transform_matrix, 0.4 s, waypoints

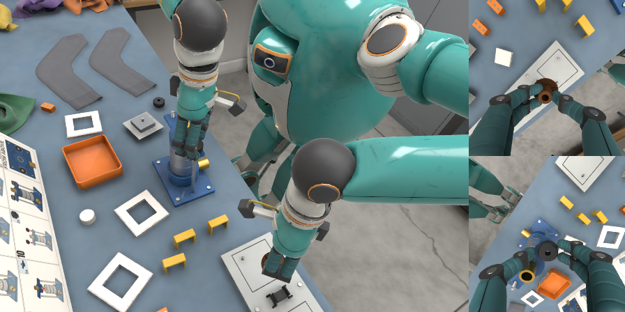R 383 153 175, 0 0 -100, 71 70 0, 33, tips 0 -25 145, 12 24 146, -12 24 146. L 335 398 122, 0 0 -100, -70 -71 0, 11, tips 0 14 145, 12 -14 146, -12 -14 146. Base. Camera 560 542 629, -38 -55 -75, -88 45 12
right matrix: -0.704 0.710 -0.005 0.383 0.710 0.704 -0.001 0.153 0.003 -0.004 -1.000 0.175; gripper: 0.033; thumb: 0.000 -0.025 0.145; index: 0.012 0.024 0.146; middle: -0.012 0.024 0.146
left matrix: 0.712 -0.702 -0.005 0.335 -0.702 -0.712 -0.001 0.398 -0.003 0.004 -1.000 0.122; gripper: 0.011; thumb: 0.000 0.014 0.145; index: 0.012 -0.014 0.146; middle: -0.012 -0.014 0.146
base: 0.000 0.000 0.000

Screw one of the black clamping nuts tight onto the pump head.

right matrix: -0.993 -0.114 -0.002 0.384 -0.114 0.993 -0.001 0.154 0.002 -0.001 -1.000 0.175; gripper: 0.034; thumb: 0.000 -0.026 0.145
left matrix: 0.712 -0.702 -0.004 0.335 -0.702 -0.712 -0.001 0.398 -0.002 0.004 -1.000 0.122; gripper: 0.000; thumb: 0.000 0.000 0.138; index: 0.012 -0.002 0.141; middle: -0.012 -0.004 0.142
